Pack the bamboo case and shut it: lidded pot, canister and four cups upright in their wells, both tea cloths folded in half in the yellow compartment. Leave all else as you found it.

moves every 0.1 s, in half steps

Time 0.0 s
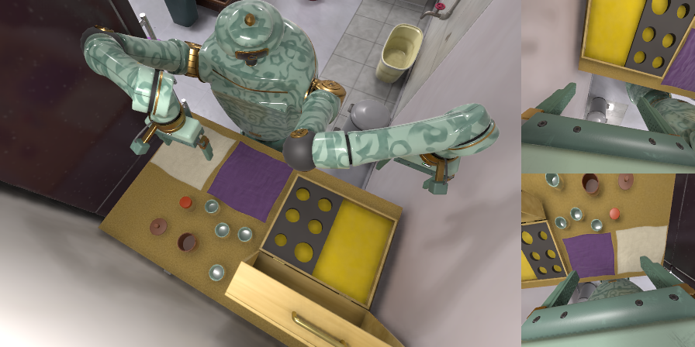C568 R449641325500600499407500538110e403606377 L588651308500600500411500545110e521622314

R500498502 L500498502
R502496502 L500496502
R502488502e503488505 L502488502e502490502
R501476504e506476510 L502478502e503482507
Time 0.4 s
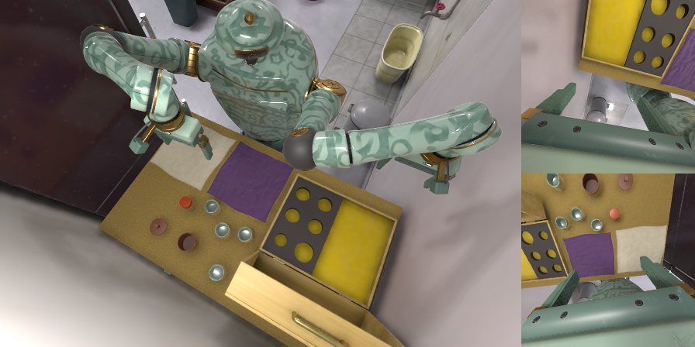C568 R449639325500600499407500538110e403605377 L588649308500600500411500545110e521621314

R503466505e510466512 L503468505e504472511
R501460504e512460513 L501462504498500500500e503466513
R502452502498500500500e515454516 L502452502e504458517
R502450502e517454516 L502448502e506456518
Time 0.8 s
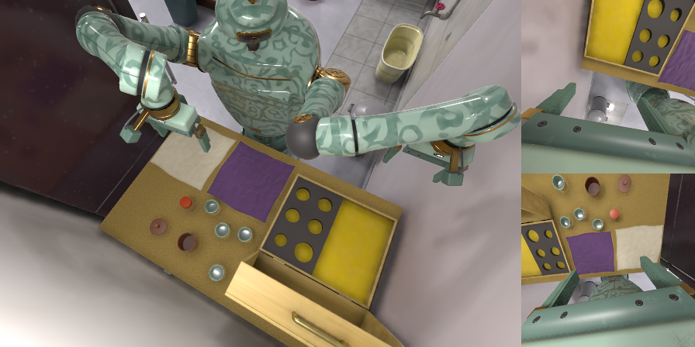C568 R450629326500600498407501538110e406596380 L588640309500600499411501545110e522613318

R500454502e516458512 L500454502e505460515
R500458502e514460509 L500460502e505462513
R500464500e512462509 L500464502e504466511
R502462500e512462509 L502460502e506464511
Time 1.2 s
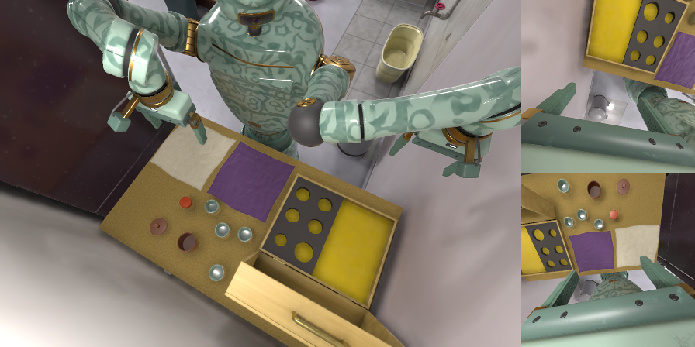C568 R450620326500600498407501538110e409587383 L588631309500600499411501545110e522605321

R502462502e513462507 L502460500e506464511
R500462502e511464506 L500462500e504464511
R500462500e511464506 L500464502e504466511
R500462500e511462506 L500462502e504464511
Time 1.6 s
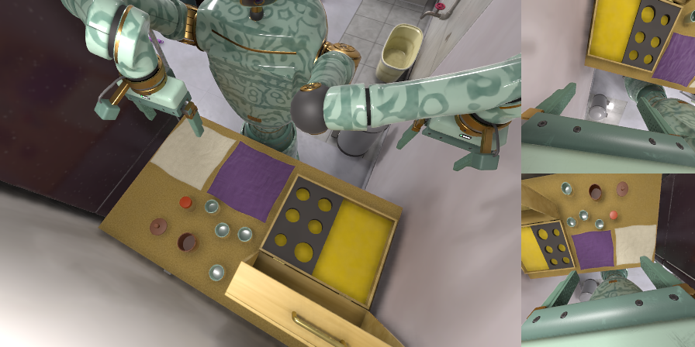C568 R450612326500600498407501538110e412579384 L588622309500600499411501545110e523597323

R500460502e513460507 L500458500e506462511
R500464502e511462506 L500462500e504466509
R500462500e513462507 L500462502e504464511
R500464500e511464505 L500464500e504464509
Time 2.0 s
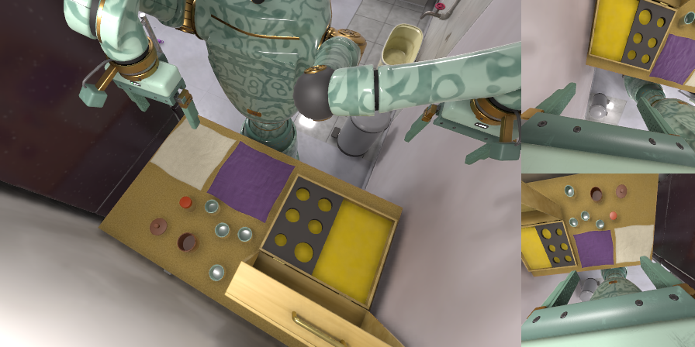C568 R450604325500600498407501538110e414570386 L588614309500600499411501545110e524589326

R502462502e511464505 L500462500e504464509
R502462500e511464505 L500464500e504464509
R500464500e509464504 L500464500e504466509
R498464500e509464504 L500462502e505466507
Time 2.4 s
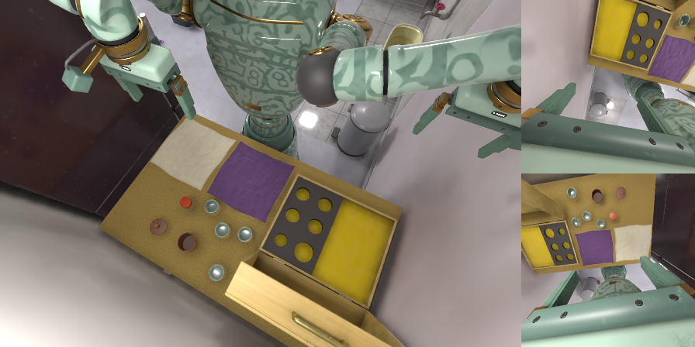C568 R450596325500600498407501538110e417563387 L588606309500600499411500545110e525582328

R500464500e509464504 L500462502e505464507
R500460500e512462503 L500462500e504462509
R500462500500500500500e512462503 L500462500e505462507
R500464500e510462502 L500462500e505464507
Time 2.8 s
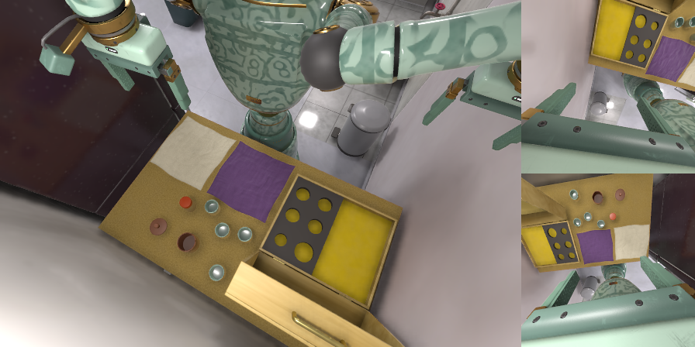C568 R450588325500600499407500538110e419555388 L588598309500600499411500545110e525574330

R500462500e508464502 L500460500e505462507
R500462502e505464503 L500464500e503464505
R501468504e499464504 L500472500502500500500e502472502
R501478504e497474503 L500482500e500482500
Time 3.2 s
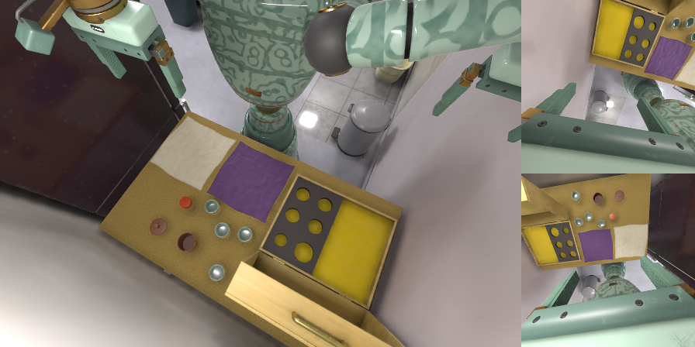C568 R450581326500600498407500538110e420547389 L588591309500600500411500545110e526567331

R500488502
hold
hold
hold
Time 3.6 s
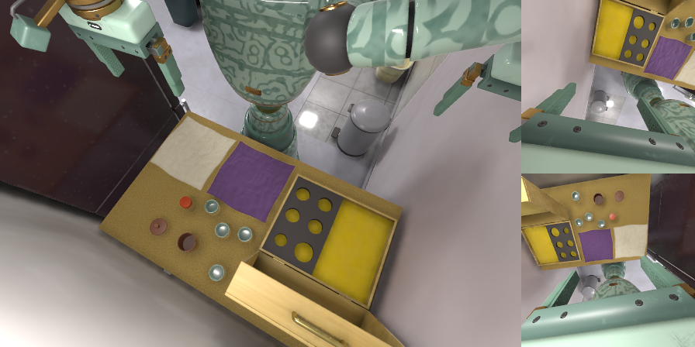C568 R450580325500600498407500538110e420545389 L588591308500600500411500545110e526566331

L500496502
hold
L502498500
L508496502499500496500
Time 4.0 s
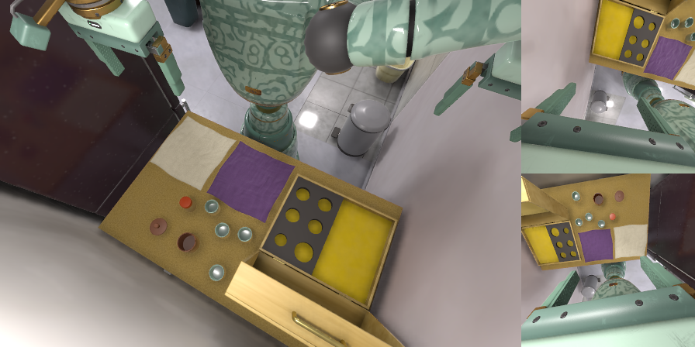C568 R450580325500600498407500538110e420545389 L588591308500600500411500545110e526566331

L517494506497500493500
L525492510496500489500
L534488512498500483500
L541484511496500479500e519530480
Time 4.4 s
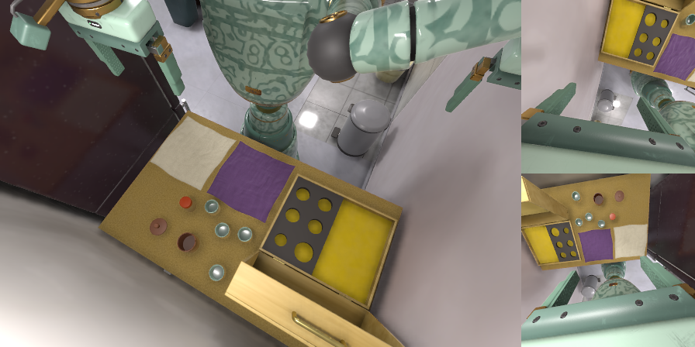C568 R450580326500600498407500538110e420545389 L594589310510599498411510545110e527568329

L546478514497500475500e519538478
L549470517499502469500e521540478
L551462519500504461500e526546477
L551454521502506455500e526554477
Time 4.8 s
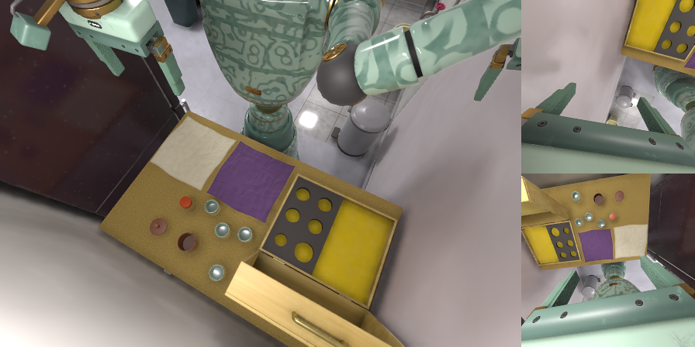C568 R450580326500600498407501538110e420545389 L605582314535594496418533547110e532577324

L544442522505508450500e527558479
L535432520511510443500e531564480
L521422515516512438500e537572481
L505414507523514433500e538574486
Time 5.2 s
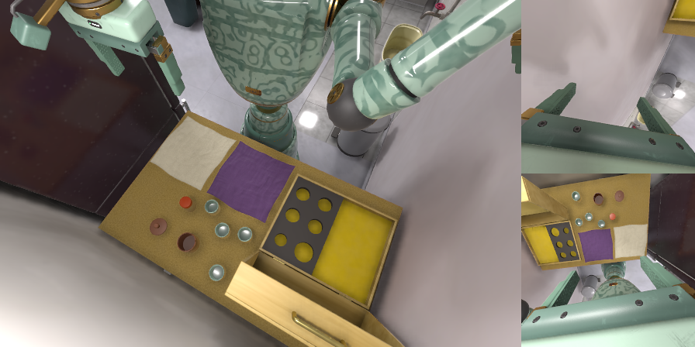C568 R450580326500600498407500538110e420545389 L612566317571570499443559557110e539590320

L484410497530518427500e541576491
L460412485538520422500e544582495
L435418471542520419500e551584501
L408430455551520417500e554582506
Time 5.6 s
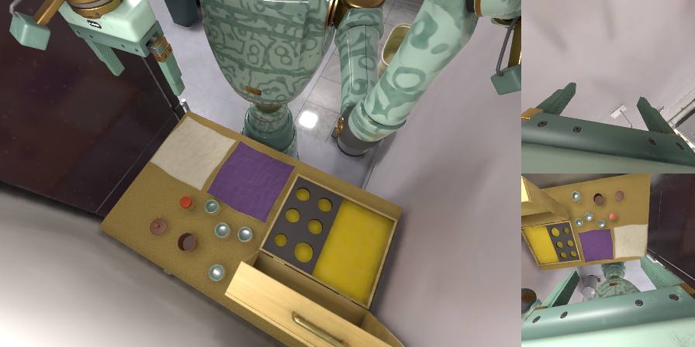C568 R450580326500600498407501538110e420545389 L601548312598519499490559580110e548607319

L383450437558520414500e557582512
L361480424563520411500e559582519
L344516417567520410500e562578526
L336550415569518411500e563570532
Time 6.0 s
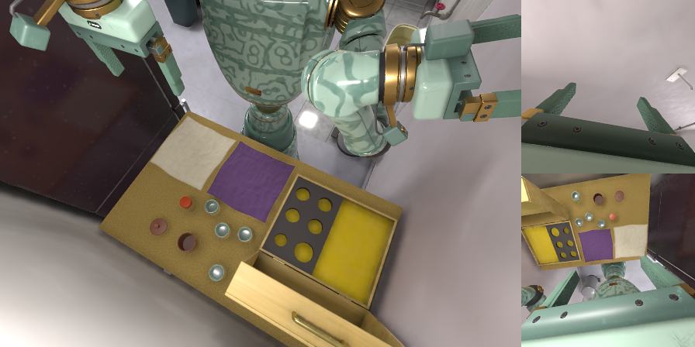C568 R450580325500600498407500538110e420545389 L569547295589459478527508596110e560624322

L335574423564520412500e564556533
L335588439555526416500e563538528
L341594459546532420500e558520523
L352604474541534425500e557506519
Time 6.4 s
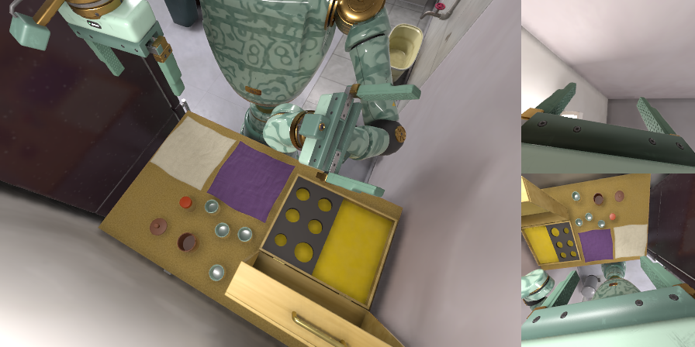C568 R450580325500600498407500538110e420545389 L534567284545432442532452582110e573633329

L366622487542536429500e556500516
L384640497543534434500e551498517
L404652508542532438500e549496519
L426656519541528444500e547494519
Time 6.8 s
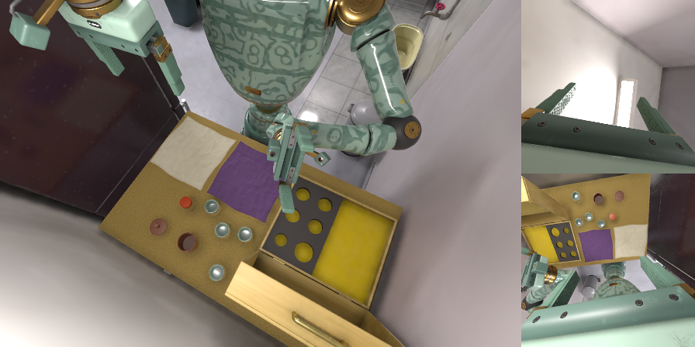C568 R450580325500600498407500538110e420545389 L511598284497444417516418554110e583634332

L445658529540526447500e543494518
L464650535537524453500e539492517
L479638538536520459500e535492516
L491624541532518464500e530492515
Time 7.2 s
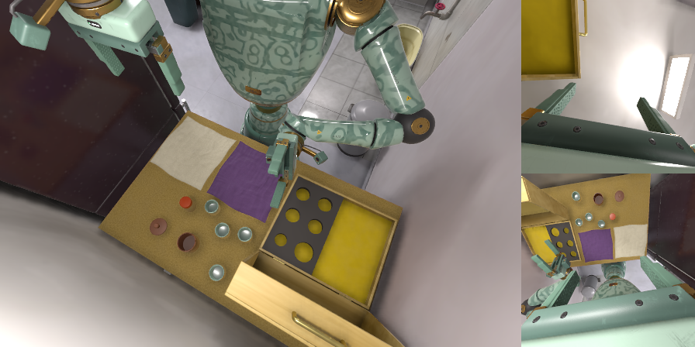C568 R450580325500600498407500538110e420545389 L504630292468475408493405529110e592633336

L497608540529516470500e526494514
L502588537526512477500e520494511
L505566532520508482500e515494507
L505546524513506487500e511496505
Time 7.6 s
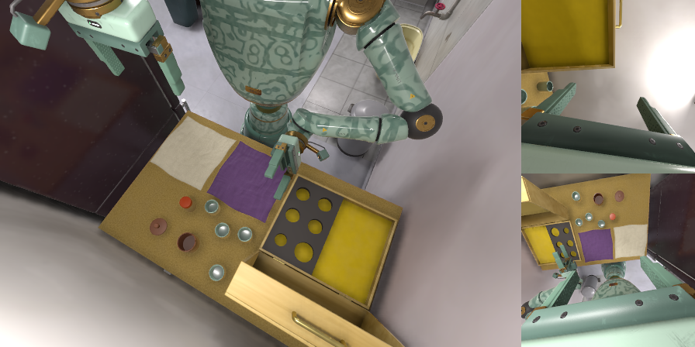C568 R450580326500600498407500538110e420545389 L505648299459497409478403513110e596632339

L503526513508504492500
L501508506
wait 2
L500498500
hold
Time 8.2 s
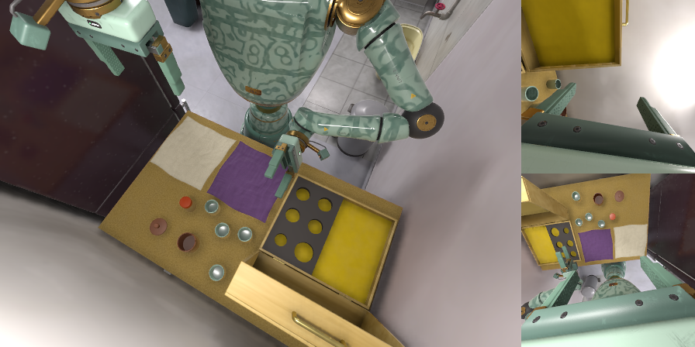C568 R450580326500600498407500538110e420545389 L505650300457500410476404512110e597631339

hold
B500500503
B502501512
B505502526
B507504541
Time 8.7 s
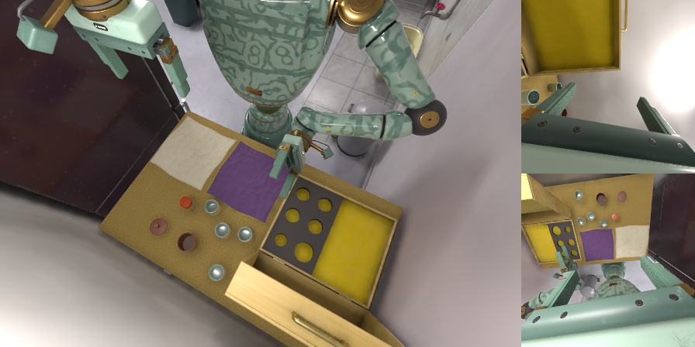C568 R453580323500600498406501534110e421545385 L510650300461500408476404511110e601631342

B508505554
B510506563
B511507569
B511507571
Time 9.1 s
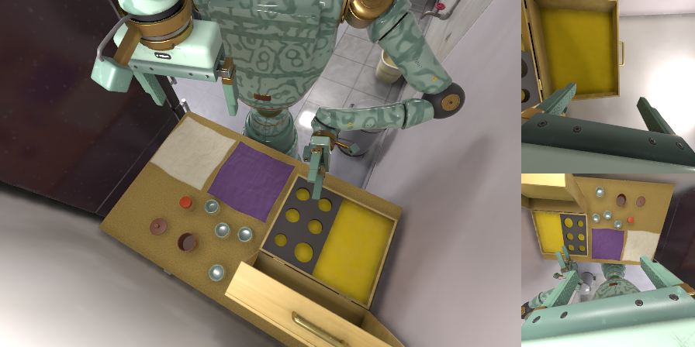C568 R475580311500600498401501517110e432545366 L535650298478500402474404506110e616631356

B511507571
B511506568
B510506561
B508505551
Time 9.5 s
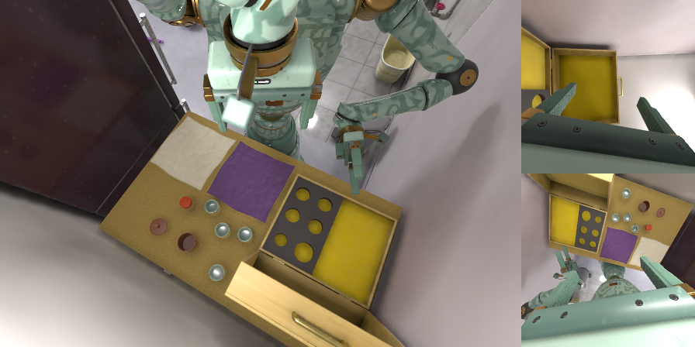C568 R501580302500600499400500496110e448545347 L562650302499500400474404501110e630631375

B506504539
B504502525
B502501511
hold
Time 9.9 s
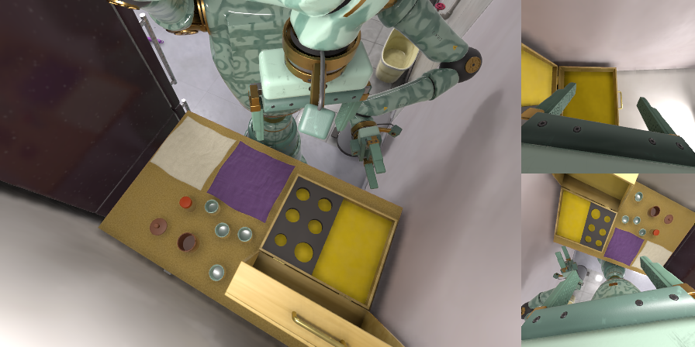C568 R512580300500600499401500488110e455545341 L573650305507500400474404499110e634631384

hold
hold
hold
hold
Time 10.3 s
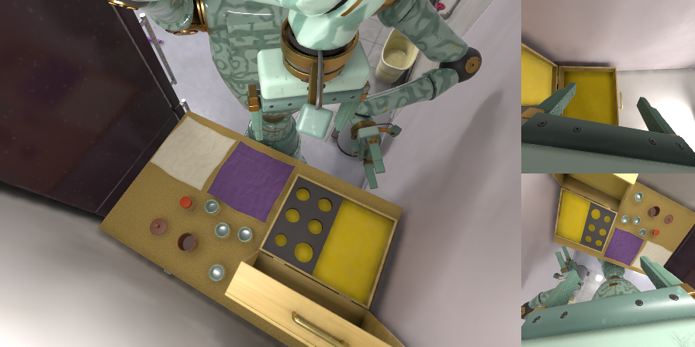C568 R512580300501600498401500488110e455545341 L572650305507500400474404499110e634631383

hold
R488514499498498500500 L489498495501506496460
R474534496496498499500 L476500489499514494460
R459556491492496498500 L460498479498524489460
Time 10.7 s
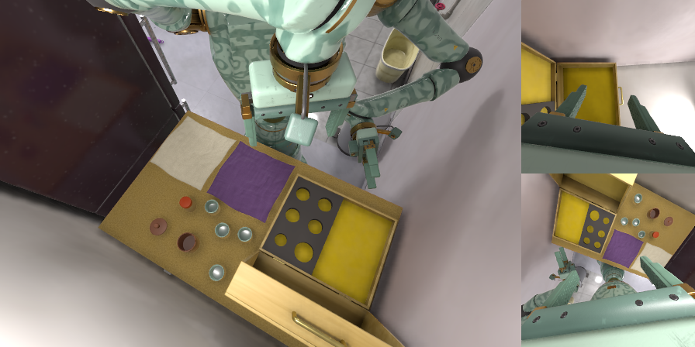C568 R508585299501600496401500487110e450547339 L569650303500499400471404501070e634631383

R446572486491494496500 L447498472499530485463
R440580485489494495500 L443498471500534484500
R439582487488494497500 L442500473500536484500
R439582489490494498500 L442500473500536484500
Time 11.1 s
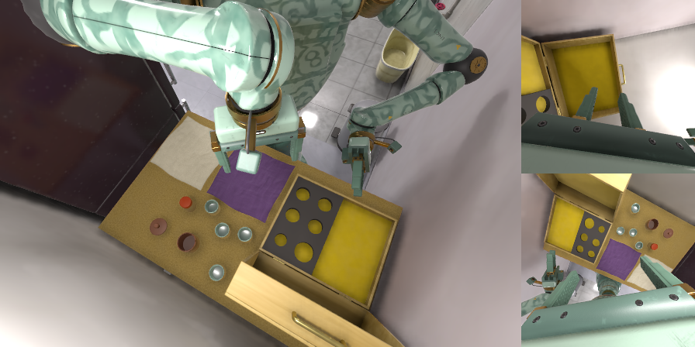C568 R495603296504599488402502482110e432555336 L557650296475500403461409510038e633628378

R439584487490494498500 L442500473500536484500
R438584484488492497500 L442502473500536484500
R437584486488492497500 L442502475501536484500
R439584487488494497500 L444500475501534484500
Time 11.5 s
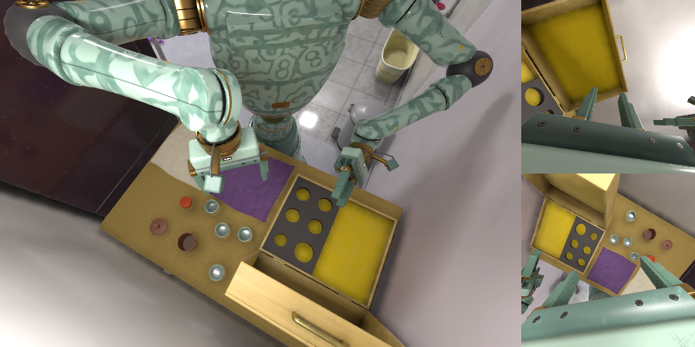C568 R484620293506598482403502477110e416566336 L546651291453504412455413520038e631624372

R439584487489494495474 L450500475500534484500
R439584487491494496500 L461502473498534481500
R439582487490494498500 L473500472498534481500
R447572488490494498500 L489498475500530482500
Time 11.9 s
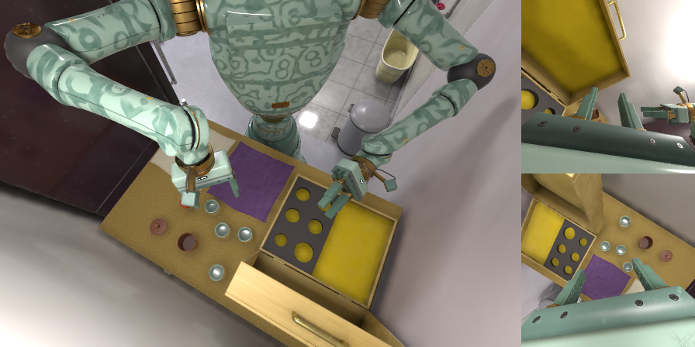C568 R469640290511596474404503472084e403577339 L537651284432511428451420534038e628621366

R457560492492496498500 L501498478500524484500
R459556493492496498500 L507498479498520483500
R451566489490494498500 L517506479499520477500
R444578486490494498500 L527510481500522473500
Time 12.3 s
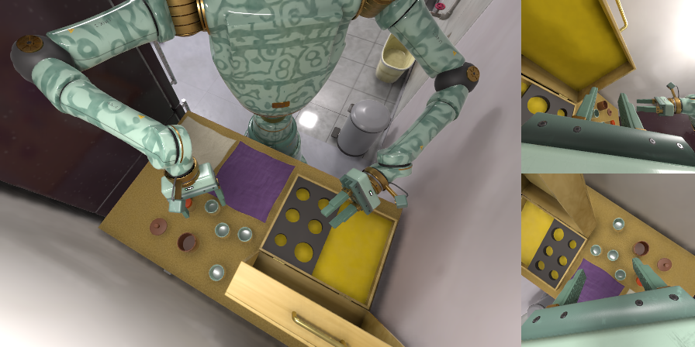C568 R459654288513594468406502467084e394586344 L539651279423522440446428543038e626630368

R439584487488494497500 L528514492498524471500
R439584487488494497500 L531520501497522467500
R439584487488494497500 L532522505498520465500
R439584489488494497500 L534526505500518465500
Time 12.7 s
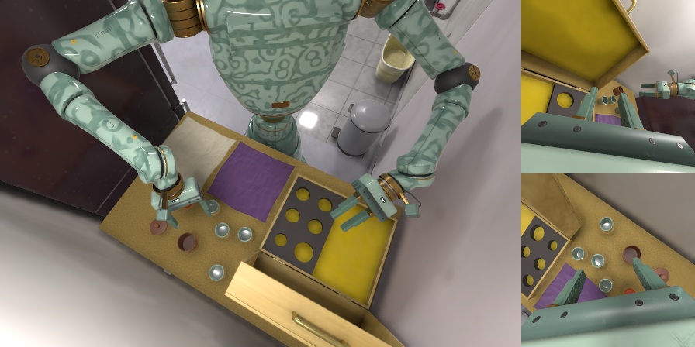C568 R446673285517591461407501463084e388596351 L546655279422540452438443554038e625629368

R439584487488494497500 L534526505499516467500
R439582487489494495500 L533526507499518467500
R441580487489494495500 L533524507500518465500
R448576486490494498500 L535524508500518465500
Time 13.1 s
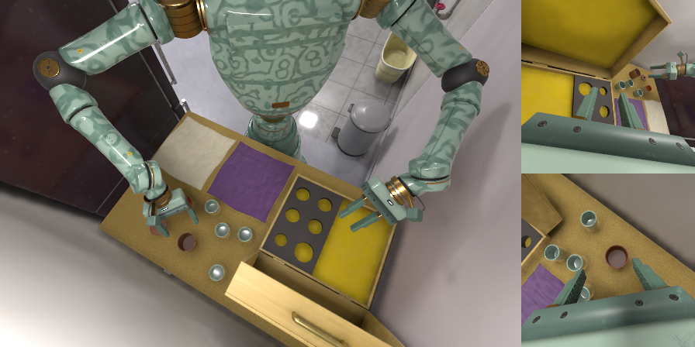C568 R435689283521587456409501459084e385604355 L552660280427556460434457561038e626624365

R468562487494496499500 L536524506500518465500
R488542487496498499500 L536524506500518465500
R498520491 L536524506499516467500
L537524508499516467500
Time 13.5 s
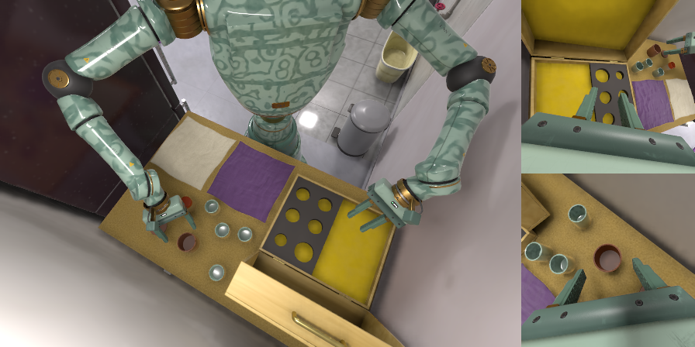C568 R430699280523586453410500457084e386608354 L561667282441575470434477571038e626620363

L537522508500518465500
L538522506500518465500
L536522504499516467500
L536520504499516469500
